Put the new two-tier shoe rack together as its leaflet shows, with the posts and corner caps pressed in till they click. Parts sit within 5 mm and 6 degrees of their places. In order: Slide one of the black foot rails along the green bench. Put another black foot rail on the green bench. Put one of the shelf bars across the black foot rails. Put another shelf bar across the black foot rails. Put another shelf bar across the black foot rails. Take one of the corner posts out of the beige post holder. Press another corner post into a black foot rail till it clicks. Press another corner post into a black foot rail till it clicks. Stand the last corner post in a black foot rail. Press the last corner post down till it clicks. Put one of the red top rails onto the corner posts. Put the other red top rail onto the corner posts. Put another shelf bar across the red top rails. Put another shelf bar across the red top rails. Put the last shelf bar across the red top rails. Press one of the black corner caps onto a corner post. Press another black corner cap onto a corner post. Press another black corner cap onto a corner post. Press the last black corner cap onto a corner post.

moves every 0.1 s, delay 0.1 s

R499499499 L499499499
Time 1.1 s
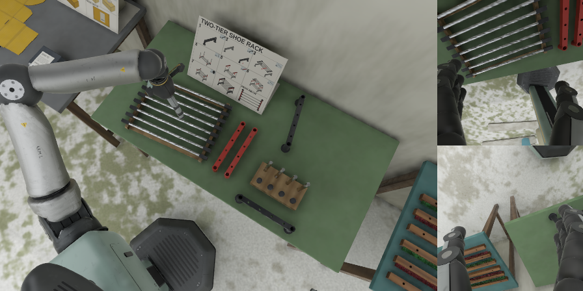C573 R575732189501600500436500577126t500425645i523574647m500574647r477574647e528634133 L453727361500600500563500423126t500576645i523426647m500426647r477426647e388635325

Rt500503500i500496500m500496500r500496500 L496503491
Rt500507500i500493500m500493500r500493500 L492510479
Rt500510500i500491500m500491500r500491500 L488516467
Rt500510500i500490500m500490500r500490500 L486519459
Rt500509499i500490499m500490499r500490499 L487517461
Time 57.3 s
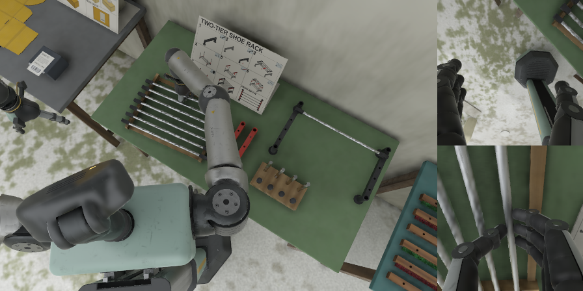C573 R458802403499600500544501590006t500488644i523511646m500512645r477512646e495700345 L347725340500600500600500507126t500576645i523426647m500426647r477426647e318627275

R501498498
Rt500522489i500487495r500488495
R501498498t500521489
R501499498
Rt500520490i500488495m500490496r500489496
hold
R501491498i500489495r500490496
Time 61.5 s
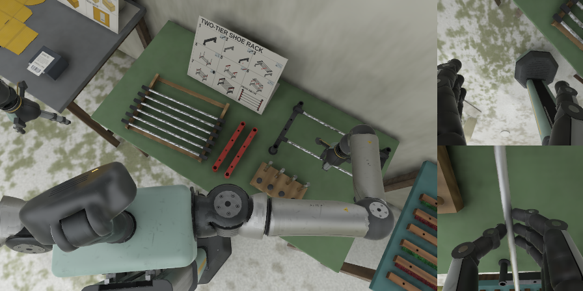C573 R608784318500600500554500584006t500487644i523510646m500511646r477512646e590678256 L348725340500600500600500507126t500576645i523426647m500426647r477426647e318628275

hold
hold
hold
hold
R499499499
R497499500
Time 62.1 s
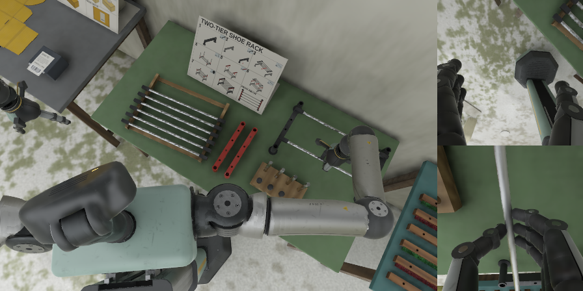C573 R608784318500600500554500584006t500487644i523510646m500511646r477512646e590678256 L348725340500600500600500507126t500576645i523426647m500426647r477426647e318628275

R497499500
R498499500
hold
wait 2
R500499499
R500500500500501501500
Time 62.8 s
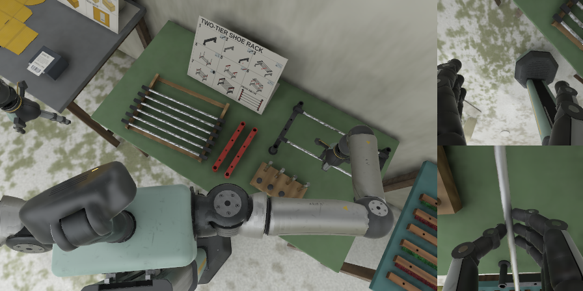C573 R608785319500600500554500584006t500487644i523510646m500511646r477512646e590678257 L348725340500600500600500507126t500576645i523426647m500426647r477426647e318628275

R499500500499501501500
R499500500499501500500
R500501500499501500500
R500501499499501500500
R499502499499501500500
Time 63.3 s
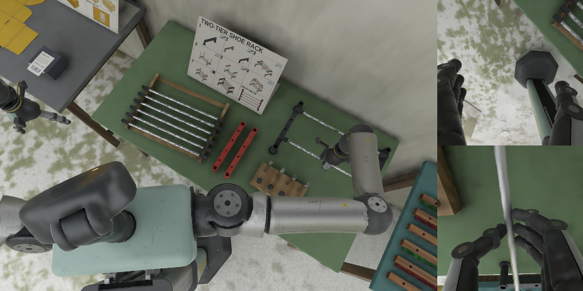C573 R608786319499600499555502583006t500487644i523510646m500511646r477512646e590678258 L348725340500600500600500507126t500576645i523426647m500426647r477426647e318628275

R499503499
R499503499
R500503499
R500504499
R499504499
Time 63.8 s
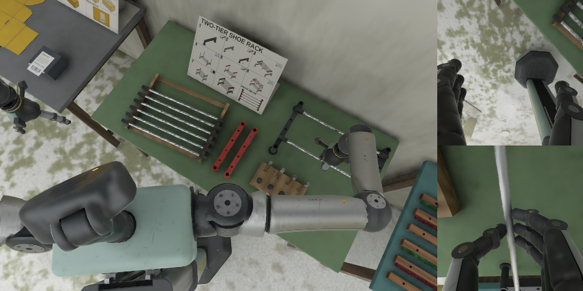C573 R608788319499600498556503583006t500487644i523510646m500511646r477512646e590679260 L348725340500600500600500507126t500576645i523426647m500426647r477426647e318628275

R499504499
R500504499
R500504499
R499504499
R499504499
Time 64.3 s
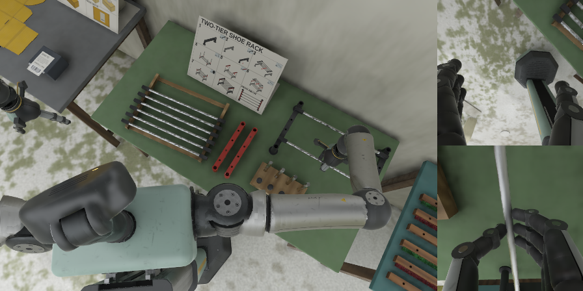C573 R608791319499600498556503583006t500487644i523510646m500511646r477512646e590679261 L348725340500600500600500507126t500576645i523426647m500426647r477426647e318628275

R499503499
R499498499
hold
hold
hold
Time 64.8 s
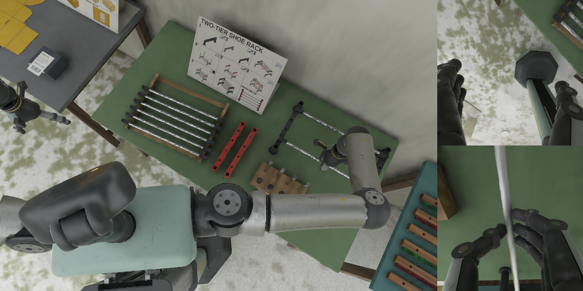C573 R608791319499600498556503583006t500487644i523510646m500511646r477512646e590679262 L348725340500600500600500507126t500576645i523426647m500426647r477426647e318628275

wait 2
Rt500513494i500493497m500494498r500493497
R499498499t500503499i500498500m500499500r500498500
Rt500499500i500501500m500501500r500501500
hold
Rt500500499m500501500r500501500
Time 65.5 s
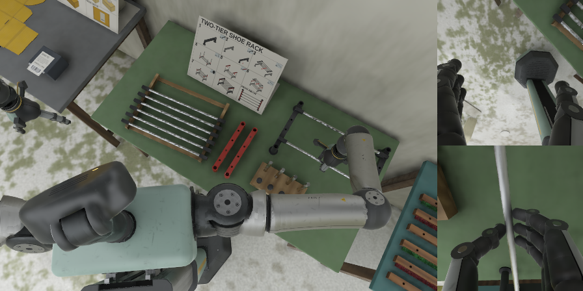C573 R608791319499600498556502583009t500485645i523512647m500513646r477513646e590679262 L348725340500600500600500507126t500576645i523426647m500426647r477426647e318628275

R499497499t500499500i500501500r500501500
R499486500t500497500i500504500m500504500r500504500
R497476501500499500500t500492500i500508500m500507500r500507500
R491475502500495500500t500493500
R484480504500491500500t500499500i500502500m500501500r500501500
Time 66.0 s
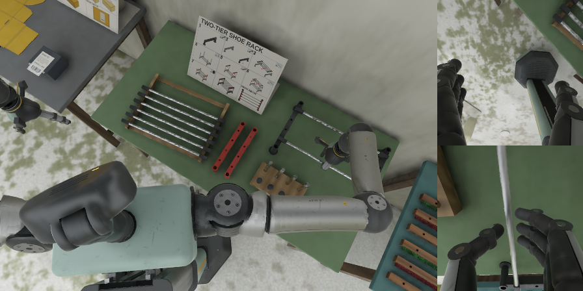C573 R607785320499600498555502584019t500481645i523517646m500517646r477518646e590678259 L348725340500600500600500507126t500576645i523426647m500426647r477426647e318628275

R476488509500487500500t500499500i500501500m500501500r500501500
R470496512500483500500
R466499513500481501500
R465499513500481501500
R466499513500481501500
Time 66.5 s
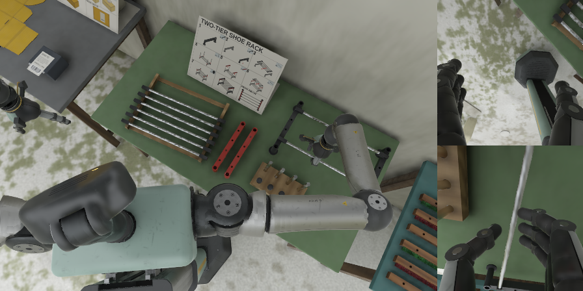C573 R593781326499600498528502596023t500479645i523519646m500519646r477520646e590678261 L348725340500600500600500507126t500576645i523426647m500426647r477426647e318628275

R466498512501481501500
R466498511501482500500
R466499511500482500500
R467499511500481501500
R466499511500481501500
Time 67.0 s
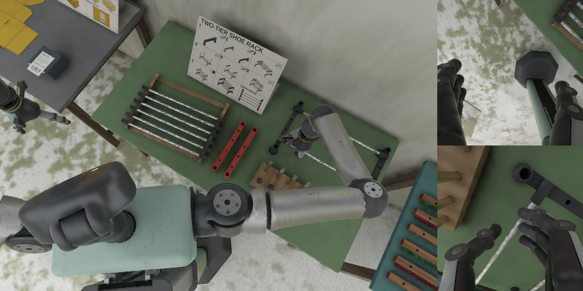C573 R573780334500600498489502599023t500479645i523519646m500519646r477520646e589680270 L348725340500600500600500507126t500576645i523426647m500426647r477426647e318628275

R465499510500481501500
R466500509500482501500
R465499509501482501500
R464499509501481500500
R465500508500481500500
